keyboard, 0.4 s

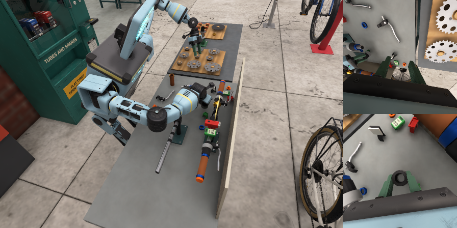R 165 891 960, 29 84 46, 75 10 -66, 35. L 146 762 1346, 16 89 -43, 63 24 73, 49. Base. Camera 987, -5 72 69, 100 6 0

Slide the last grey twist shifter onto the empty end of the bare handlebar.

R> a44 r44 s70 i13 e21 j8 x35
